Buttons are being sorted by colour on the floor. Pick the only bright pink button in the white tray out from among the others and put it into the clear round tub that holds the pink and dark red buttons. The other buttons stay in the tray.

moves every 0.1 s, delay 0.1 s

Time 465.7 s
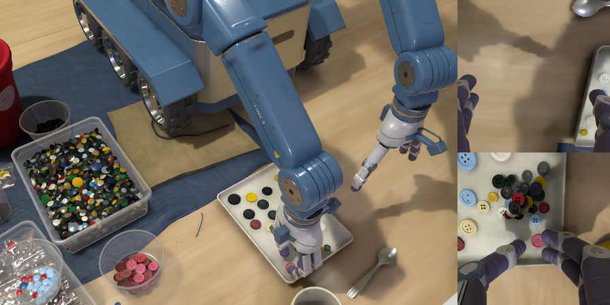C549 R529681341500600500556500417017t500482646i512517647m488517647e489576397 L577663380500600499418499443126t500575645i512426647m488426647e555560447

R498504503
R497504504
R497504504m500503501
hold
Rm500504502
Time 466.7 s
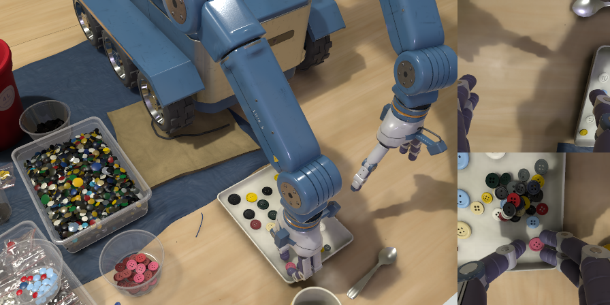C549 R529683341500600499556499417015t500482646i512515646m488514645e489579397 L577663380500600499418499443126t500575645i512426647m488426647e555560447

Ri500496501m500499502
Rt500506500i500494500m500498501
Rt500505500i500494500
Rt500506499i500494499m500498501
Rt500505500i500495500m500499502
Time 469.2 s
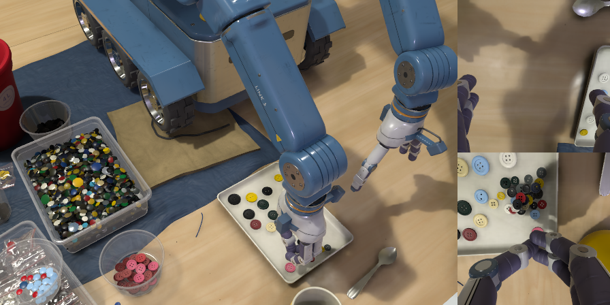C549 R529672341500600500556500417000t500497645i512504646m488505645e489566396 L577663380500600499418499443126t500575645i512426647m488426647e555560447

hold
hold
hold
Ri500498500
hold
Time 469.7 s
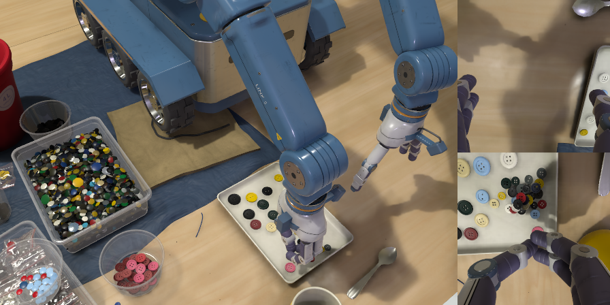C549 R529672341500600500556500417000t500496645i512504646m488506645e489565396 L577663380500600499418499443126t500575645i512426647m488426647e555560447

hold
hold
hold
hold
hold
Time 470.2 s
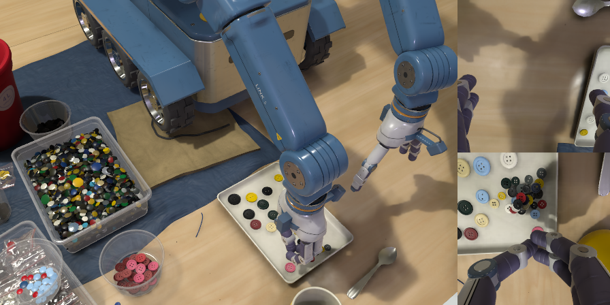C549 R529672341500600500556500417000t500496645i512504647m488506645e489565396 L577663380500600499418499443126t500575645i512426647m488426647e555560447

hold
hold
hold
hold
hold
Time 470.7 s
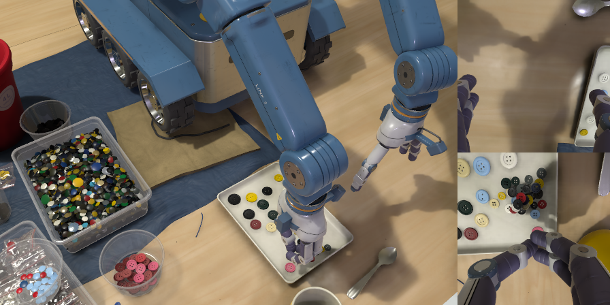C549 R529672341500600500556500417000t500496645i512504647m488506645e489565396 L577663380500600499418499443126t500575645i512426647m488426647e555560447

hold
hold
hold
hold
hold
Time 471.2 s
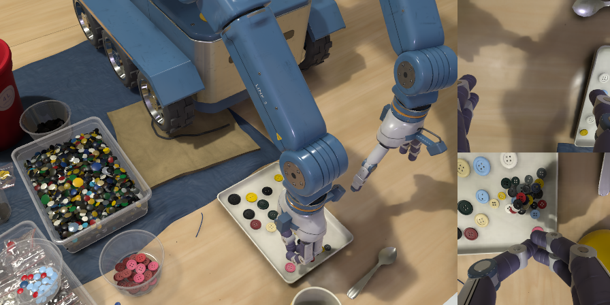C549 R529672341500600500556500417000t500496645i512504647m488506645e489565396 L577663380500600499418499443126t500575645i512426647m488426647e555560447

hold
hold
hold
hold
hold
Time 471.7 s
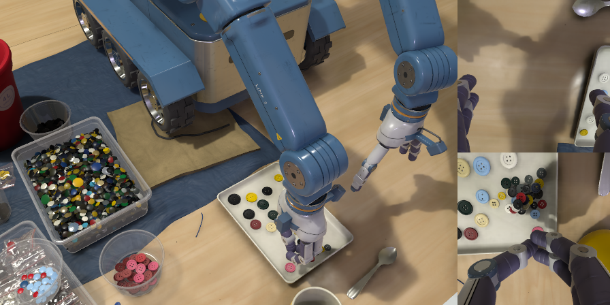C549 R529672341500600500556500417000t500496645i512504647m488506645e489565396 L577663380500600499418499443126t500575645i512426647m488426647e555560447

hold
hold
hold
hold
R498501502t500501500i500500499m500501501
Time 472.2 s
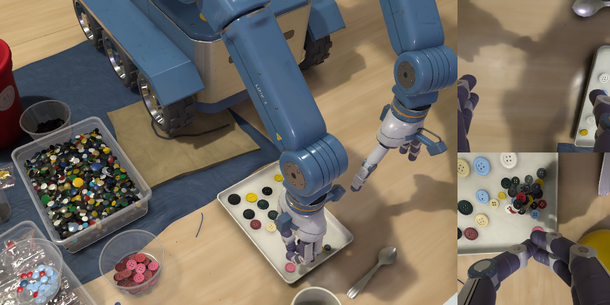C549 R529672341500600500556500417000t500496645i512504647m488506645e489565396 L577663380500600499418499443126t500575645i512426647m488426647e555560447

R498503502t500494500i500505500m500506501
R498506502t500488500i500511500m500509501
R498508502t500487501i500512501m500510501
R498510502
R498510502
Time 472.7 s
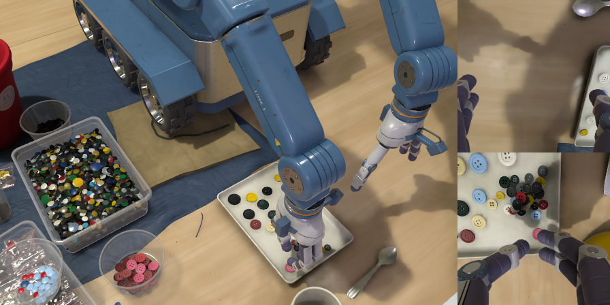C549 R528675341500600500556500417013t500485645i512514647m488515646e489568396 L577663380500600499418499443126t500575645i512426647m488426647e555560447

R498508502i500502500m500501500
R498507503
R498505502
R498503503
hold
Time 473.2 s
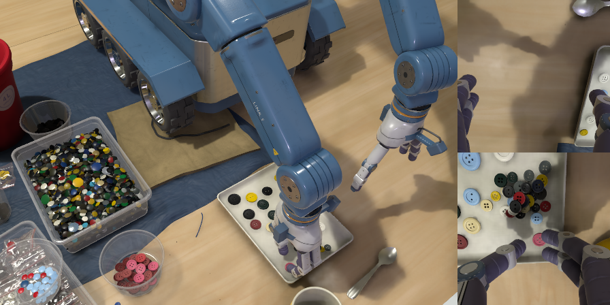C549 R528679341500600500556500417018t500482646i512517647m488517647e489573396 L577663380500600499418499443126t500575645i512426647m488426647e555560447

hold
hold
hold
hold
hold
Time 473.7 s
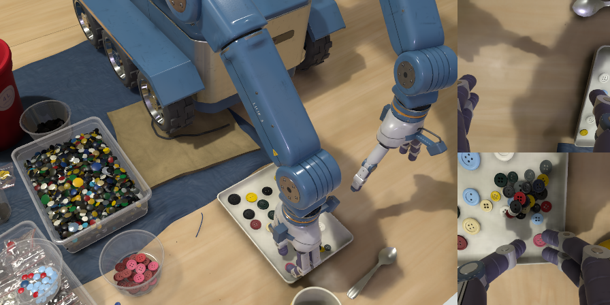C549 R528680342500600500556500417018t500482646i512517647m488517647e489573396 L577663380500600499418499443126t500575645i512426647m488426647e555560447

hold
hold
hold
hold
hold
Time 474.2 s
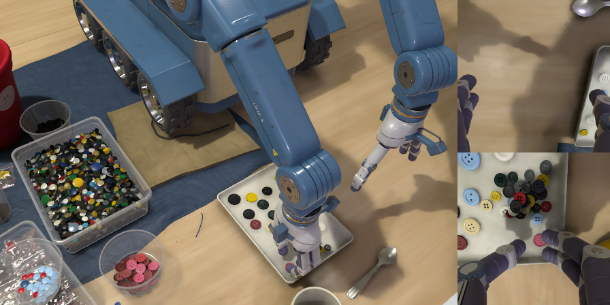C549 R528680342500600500556500417018t500482646i512517647m488517647e489573396 L577663380500600499418499443126t500575645i512426647m488426647e555560447

hold
hold
hold
hold
hold
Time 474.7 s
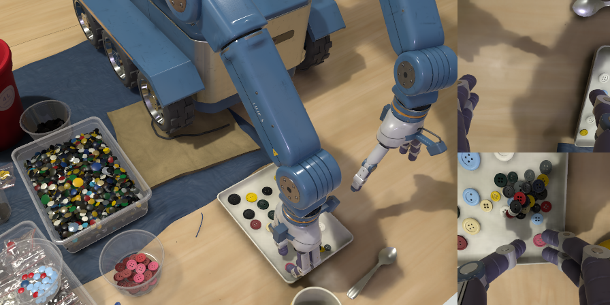C549 R528680342500600500556500417018t500482646i512517647m488517647e489573396 L577663380500600499418499443126t500575645i512426647m488426647e555560447

hold
hold
hold
hold
hold
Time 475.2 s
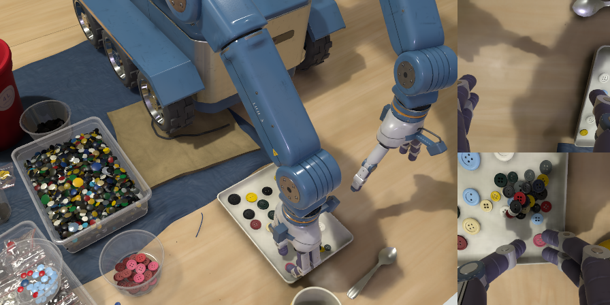C549 R528680342500600500556500417018t500482646i512517647m488517647e489573396 L577663380500600499418499443126t500575645i512426647m488426647e555560447

hold
hold
hold
hold
hold
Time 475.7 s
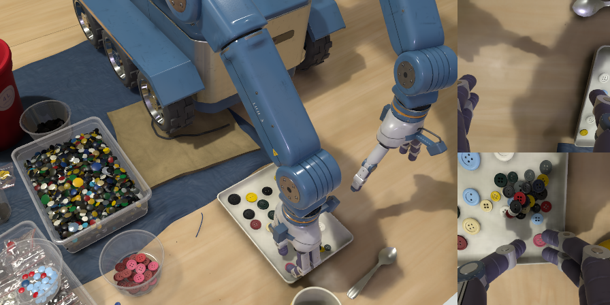C549 R528680342500600500556500417018t500482646i512517647m488517647e489573396 L577663380500600499418499443126t500575645i512426647m488426647e555560447

hold
R498502501
R498505501
R498505502
R498503503
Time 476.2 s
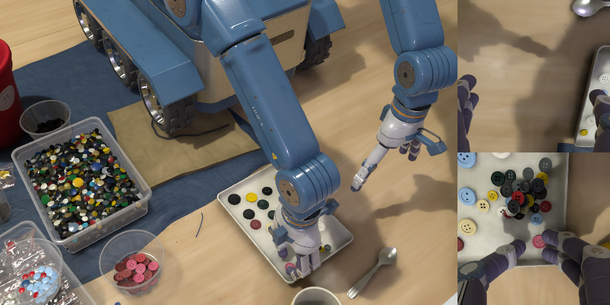C549 R528682341500600500556500417018t500482646i512517647m488517647e489576396 L577663380500600499418499443126t500575645i512426647m488426647e555560447

R498502502
R498502503
hold
hold
Rm500503502
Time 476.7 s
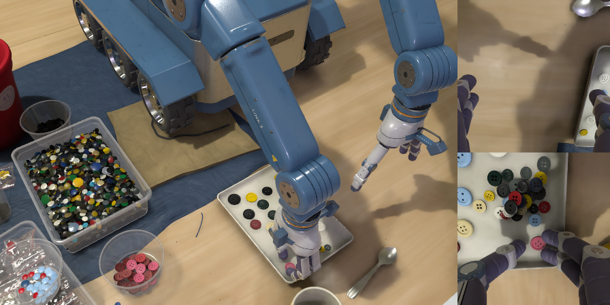C549 R528683341500600499556499417017t500482646i512517647m488515646e489577396 L577663380500600499418499443126t500575645i512426647m488426647e555560447

hold
hold
Rm500504502
hold
hold
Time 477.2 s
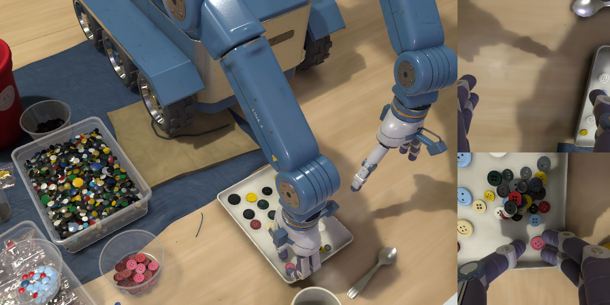C549 R529682341500600499556499417017t500482646i512517647m488515646e489577396 L577663380500600499418499443126t500575645i512426647m488426647e555560447

hold
Rm500505503
hold
Rm500506503
hold
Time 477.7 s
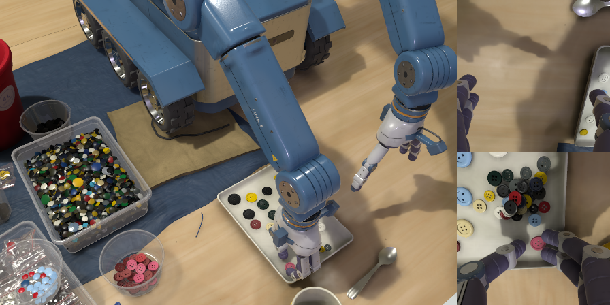C549 R529682341500600499556499417017t500482646i512517647m488515646e489577396 L577663380500600499418499443126t500575645i512426647m488426647e555560447

hold
Rm500503501
Rm500502500
hold
hold
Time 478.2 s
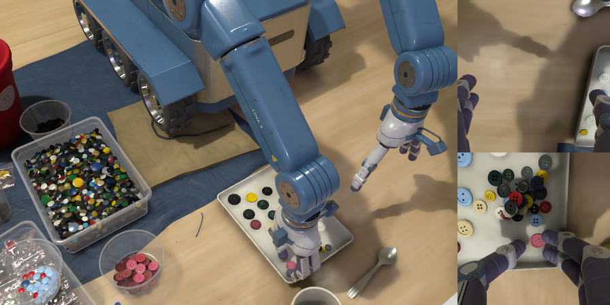C549 R528683341500600499556499417018t500482646i512517647m488518647e489577396 L577663380500600499418499443126t500575645i512426647m488426647e555560447

Rm500502500
hold
hold
Rt500499500
Rm500501500
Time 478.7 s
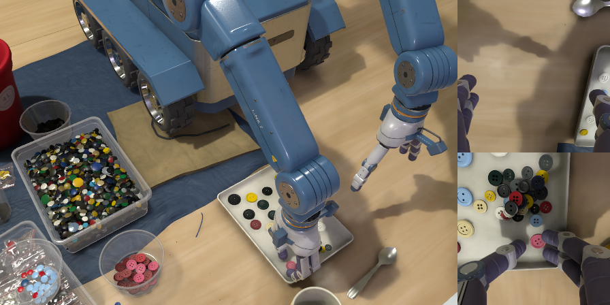C549 R528683341500600500556500417018t500482646i512517647m488518647e489578396 L577663380500600499418499443126t500575645i512426647m488426647e555560447

hold
hold
Rt500499500
hold
hold
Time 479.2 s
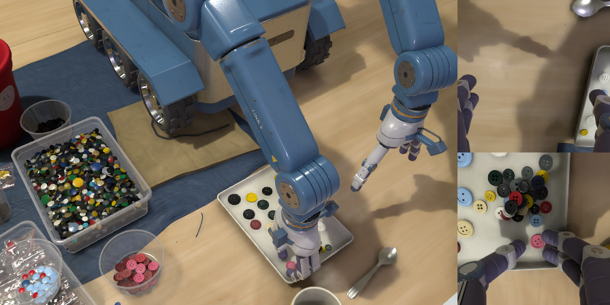C549 R528683341500600500556500417018t500482645i512517647m488517647e489578396 L577663380500600499418499443126t500575645i512426647m488426647e555560447

hold
hold
R497500504
R497500505
R496500505m500500501
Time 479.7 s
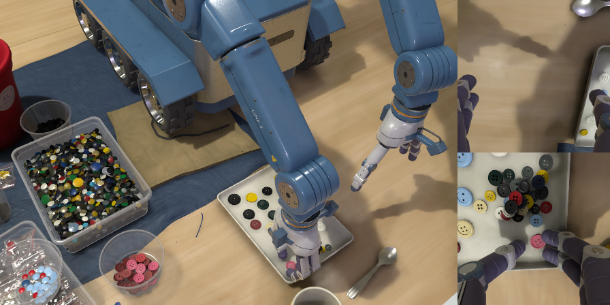C549 R528683341500600500556499417019t500482645i512517647m488518647e489577396 L577663380500600499418499443126t500575645i512426647m488426647e555560447

R496500506m500499500
hold
R497501505
Rt500501500
Ri500499500m500499500
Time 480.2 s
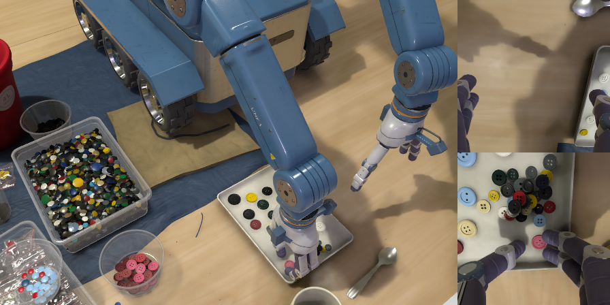C549 R528683342500600499556499417019t500482645i512518647m488518647e489575396 L577663380500600499418499443126t500575645i512426647m488426647e555560447

Rm500499500
hold
Rm500499500
Rt500499501
hold
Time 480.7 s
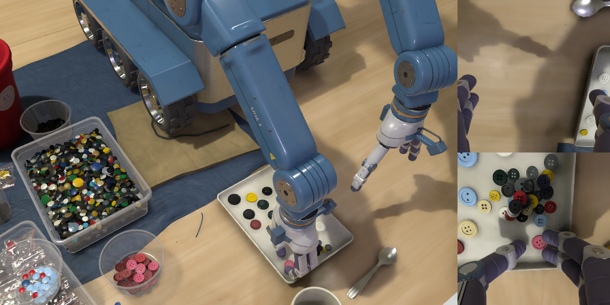C549 R528683342500600500556500417018t500482645i512517647m488517647e489575396 L577663380500600499418499443126t500575645i512426647m488426647e555560447

hold
R498501503t500499500m500501500
hold
hold
hold
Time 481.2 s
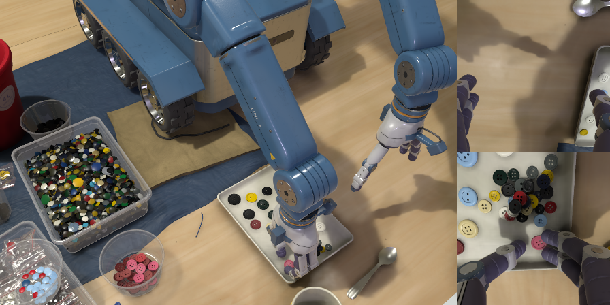C549 R528683342500600500556500417017t500482645i512517647m488517646e489576396 L577663380500600499418499443126t500575645i512426647m488426647e555560447

R498502504t500504500i500495500m500495500
hold
Ri500495500
Rt500504500i500495500m500495500
Rt500504500i500495500m500495500
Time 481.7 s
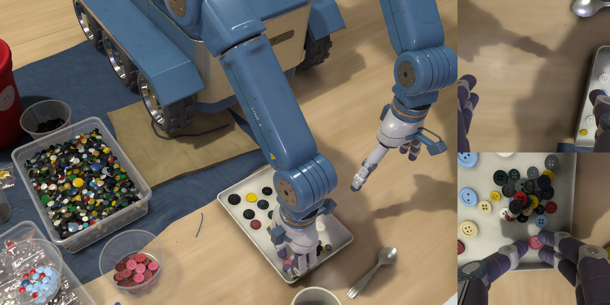C549 R528683342500600500556500417010t500485645i512512646m488512646e489576396 L577663380500600499418499443126t500575645i512426647m488426647e555560447

Rt500504500i500495500
Rt500502500i500495500m500495500
Rt500499500i500499500m500495500
Rt500502499i500499499m500498499
Rt500504498i500497498m500497498
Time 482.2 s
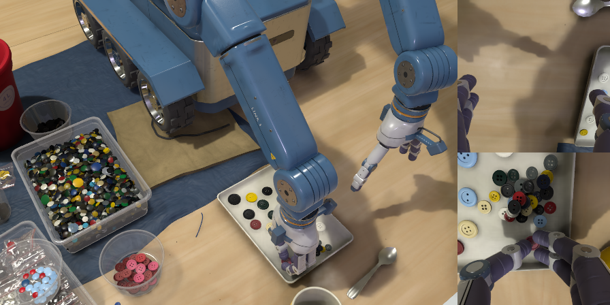C549 R528683342500600500556500417001t500489645i512507647m488506647e489576396 L577663380500600499418499443126t500575645i512426647m488426647e555560447

Rt500509497i500493497m500494497
hold
hold
hold
hold
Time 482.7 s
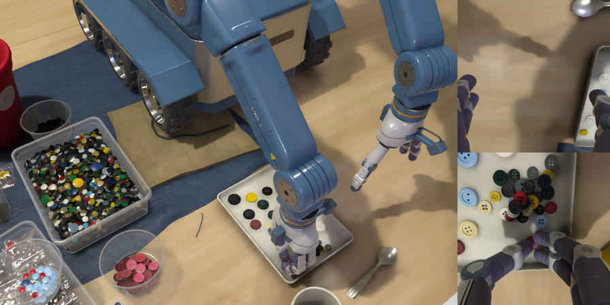C549 R528683342500600500556500417000t500490644i512508646m488507646e489576396 L577663380500600499418499443126t500575645i512426647m488426647e555560447

hold
hold
hold
hold
hold
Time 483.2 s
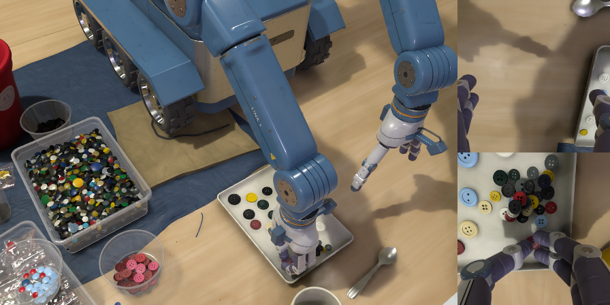C549 R528683342500600500556500417000t500490645i512508646m488507646e489576396 L577663380500600499418499443126t500575645i512426647m488426647e555560447

R498500503
R498498503
R498496503
R498493503
R498489502
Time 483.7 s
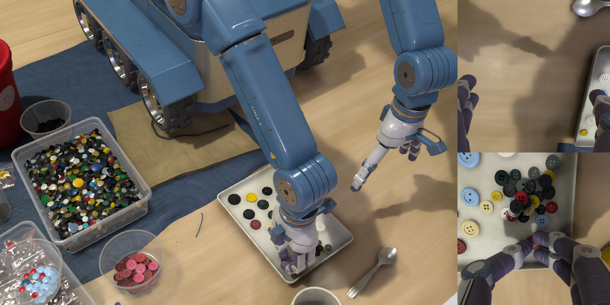C549 R528683343500600500556500417000t500490645i512507646m488507646e489575396 L577663380500600499418499443126t500575645i512426647m488426647e555560447

R499487501
R499485501
R499483502
R499481502
R499481501
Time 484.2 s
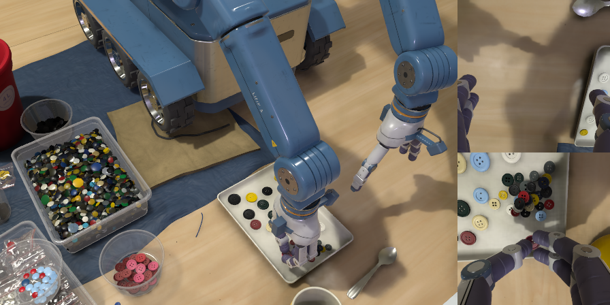C549 R528676343500600500556500417000t500490645i512507646m488507646e489568396 L577663380500600499418499443126t500575645i512426647m488426647e555560447

R499487501
hold
hold
hold
hold
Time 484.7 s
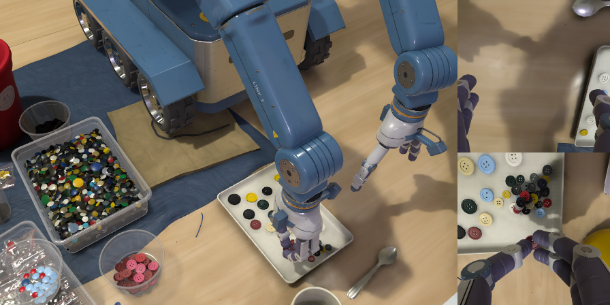C549 R528672342500600500556500417000t500490645i512507646m488507646e489563396 L577663380500600499418499443126t500575645i512426647m488426647e555560447

hold
hold
hold
hold
hold
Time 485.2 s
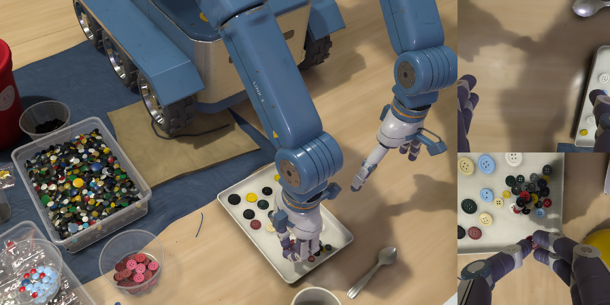C549 R528672342500600500556500417000t500490645i512507646m488507646e489563396 L577663380500600499418499443126t500575645i512426647m488426647e555560447

hold
hold
hold
hold
hold
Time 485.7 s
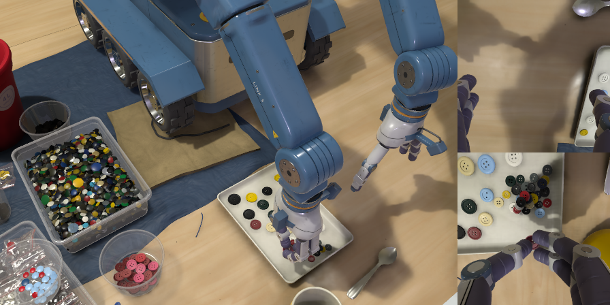C549 R528672342500600500556500417000t500490645i512507646m488507646e489563396 L577663380500600499418499443126t500575645i512426647m488426647e555560447

hold
R498497501
R493491501
R485485500
R474481498
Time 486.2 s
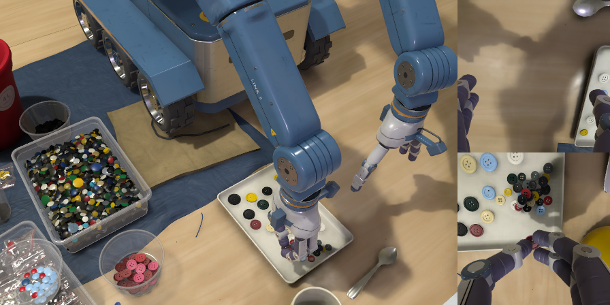C549 R526670342500600500556500417000t500490645i512507646m488507646e489562396 L577663380500600499418499443126t500575645i512426647m488426647e555560447

R465481498
R455482497
R448485497
R445490496
R444493496
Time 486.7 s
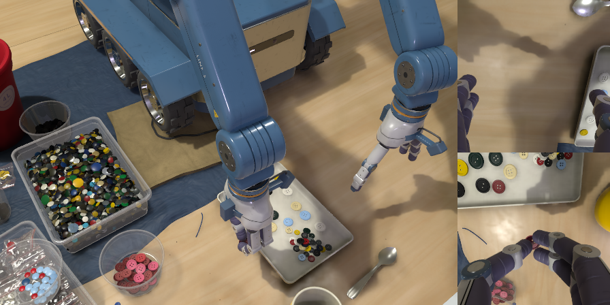C549 R505662341501600500556499417000t500490645i512507646m488507646e477546392 L577663380500600499418499443126t500575645i512426647m488426647e555560447

R442496496
R443499496
R443502495
R444504495
R450505496
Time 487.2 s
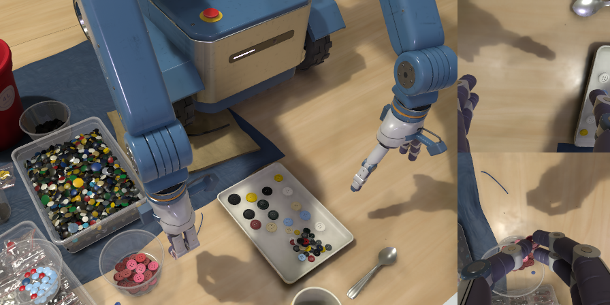C549 R475662338501600500556499417000t500490645i512507646m488507646e454540387 L577663380500600499418499443126t500575645i512426647m488426647e555560447

R458506497
R468505498
R477504499
R487502500
hold
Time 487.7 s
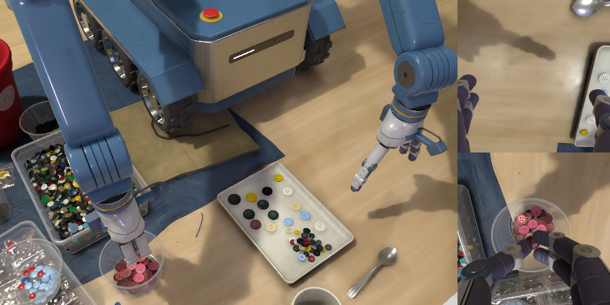C549 R458665337501600500556500417000t500490645i512507646m488507646e437542385 L577663380500600499418499443126t500575645i512426647m488426647e555560447

hold
hold
hold
hold
hold
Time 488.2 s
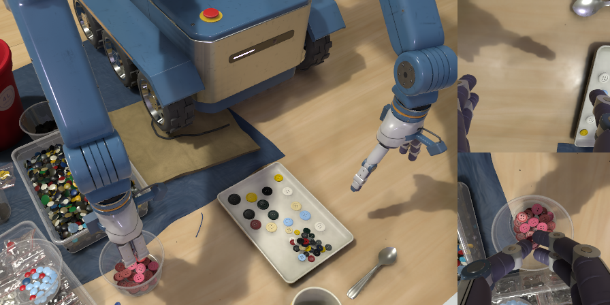C549 R458665337500600500556500417000t500490645i512507646m488507646e437542385 L577663380500600499418499443126t500575645i512426647m488426647e555560447

hold
R499504502
R499510504
R500517504
R500521502
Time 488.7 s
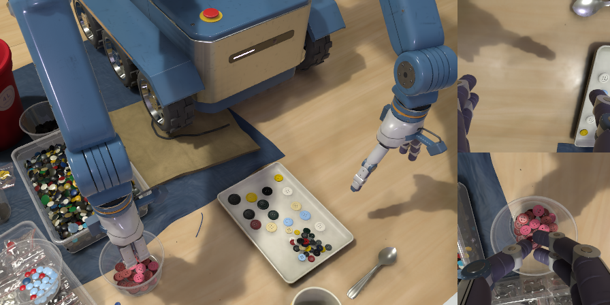C549 R458667338500600500556500417000t500490645i512507646m488507646e438544385 L577663380500600499418499443126t500575645i512426647m488426647e555560447

R499521501
R499518501
R500513501
R499509501
R499503501
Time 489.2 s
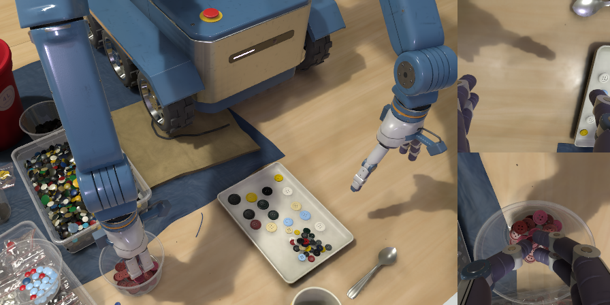C549 R458678338500600500556500417000t500490645i512507646m488507646e442551383 L577663380500600499418499443126t500575645i512426647m488426647e555560447

hold
hold
hold
hold
hold
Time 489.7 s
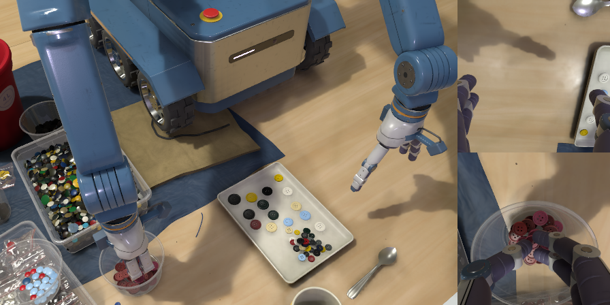C549 R458679338500600500556500417000t500490645i512507646m488507646e443552382 L577663380500600499418499443126t500575645i512426647m488426647e555560447

hold
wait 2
Rt500507497i500494498m500495498
Rt500502498i500500499m500500499
Rt500497500i500506500m500506500
Rt500495500i500508500m500508500
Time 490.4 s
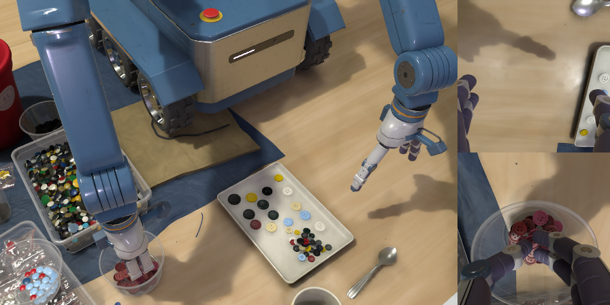C549 R458679338500600500556500417000t500490645i512507646m488507646e443552382 L577663380500600499418499443126t500575645i512426647m488426647e555560447

Rt500494501
hold
R499496501
R499492501
R499486502
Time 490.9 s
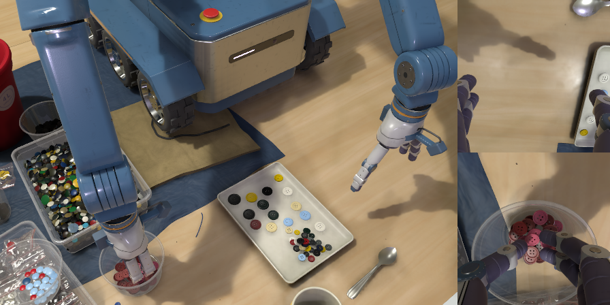C549 R458678338500600500556500417013t500484645i512515646m488514646e443552382 L577663380500600499418499443126t500575645i512426647m488426647e555560447

R499480502
R499472501t500492500i500508500m500508500
R499463501
R499459501
R499460502
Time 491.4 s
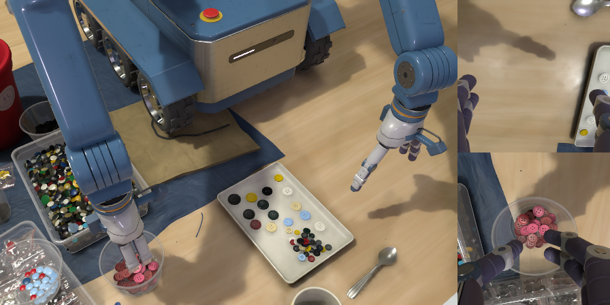C549 R458665338500600500556499417026t500478645i512521646m488521646e437543385 L576663380500600499418499443126t500575645i512426647m488426647e555560447

R499466502
R499472501
R499481501
R499491502
R499497502
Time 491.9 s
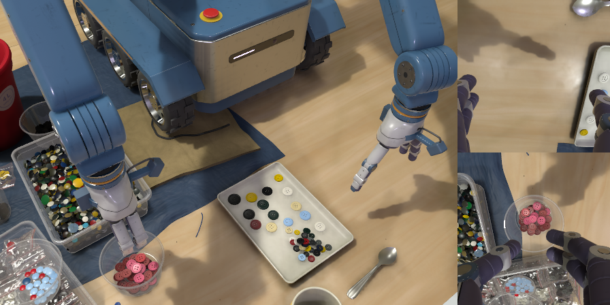C549 R458650338500600500556500417029t500476645i512523646m488522646e430534389 L577663380500600499418499443126t500575645i512426647m488426647e555560447

hold
hold
hold
hold
hold
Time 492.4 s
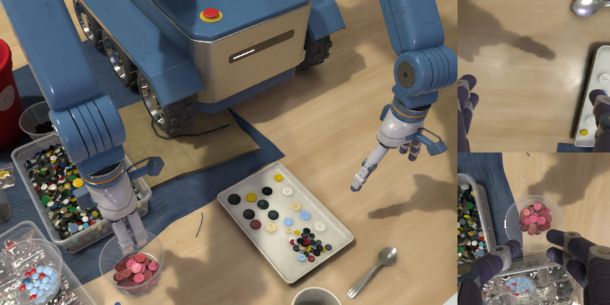C549 R458650338500600500556500417029t500476645i512523646m488522646e430533390 L577663380500600499418499443126t500575645i512426647m488426647e555560447

hold
hold
hold
hold
hold
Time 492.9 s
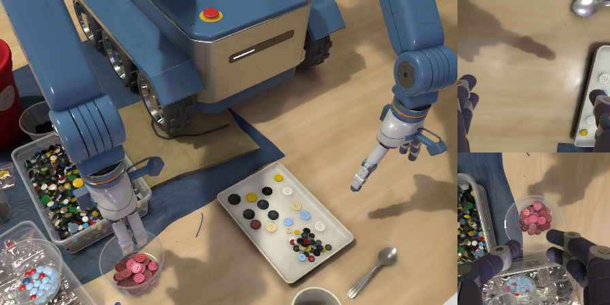C549 R458650338500600500556500417029t500476645i512523646m488522646e430534390 L577663380500600499418499443126t500575645i512426647m488426647e555560447

done
